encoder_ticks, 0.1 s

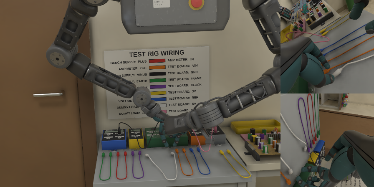R joints -2 35 -106 105 -84 -62 28, 81 -1 130, 87 0 -50, 0 100 0, 13, tips 15 27 124, 15 67 126, 6 43 74, -10 41 66. L joints 39 33 -110 101 30 -24 8, 184 -2 49, -7 -1 -100, -4 100 0, 7, tips 15 -31 124, 15 -63 125, 7 -43 74, -10 -40 66. Torso joints 590. Base. Camera -1296 153 610, 97 -3 -23, -4 -100 -4
2026,2451,840,3241,1087,1347,2368,13,15,27,124,15,67,126,6,43,74,-10,41,66,2492,2424,791,3201,2385,1774,2134,7,15,-31,124,15,-63,125,7,-43,74,-10,-40,66,590,0,0,2048

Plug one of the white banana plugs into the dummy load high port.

2026,2451,840,3241,1088,1347,2368,13,15,27,124,15,68,125,6,43,74,-10,41,66,2558,2375,714,3135,2569,1852,2113,7,15,-31,124,15,-63,125,7,-44,74,-10,-41,66,590,0,0,2048
